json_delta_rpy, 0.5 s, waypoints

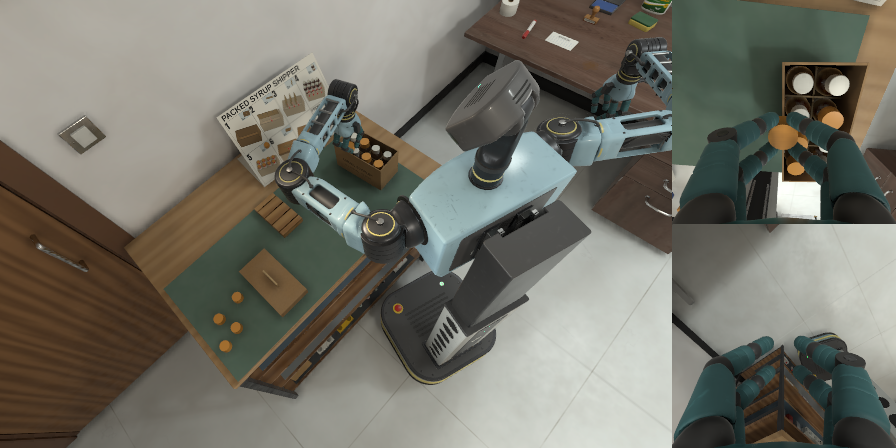R 189 -647 169, 0 0 -100, -95 32 0, 20, tips 19 -18 131, 19 18 131, -19 18 131, -19 -18 131. L 517 97 171, -1 1 -100, 39 -92 -1, 7, tips 19 10 130, 19 -13 131, -19 -14 131, -19 12 131. Base. Camera -236 411 1148, 46 -12 -88, -46 -88 -12

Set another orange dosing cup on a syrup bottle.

{"right": {"position": {"x": -0.1, "y": -0.2, "z": -0.2}, "rotation": {"roll": 0.1, "pitch": 0.0, "yaw": 0.0}, "index": {"index_x": 0.0, "index_y": 0.1, "index_z": -0.1}, "middle": {"middle_x": 0.0, "middle_y": 0.1, "middle_z": 0.0}, "ring": {"ring_x": 0.0, "ring_y": -0.1, "ring_z": -0.1}}, "left": {"position": {"x": 42.6, "y": -60.7, "z": -3.7}, "rotation": {"roll": -0.3, "pitch": -0.9, "yaw": 0.0}, "grip": 0.00, "thumb": {"thumb_x": -0.7, "thumb_y": -5.5, "thumb_z": -2.3}, "index": {"index_x": 0.0, "index_y": 8.7, "index_z": -3.6}, "middle": {"middle_x": 0.0, "middle_y": 8.4, "middle_z": -3.1}, "ring": {"ring_x": 0.0, "ring_y": -8.1, "ring_z": -3.1}}, "base": {"forward": -0.1, "left": 0.1, "turn_left": 0.0}}
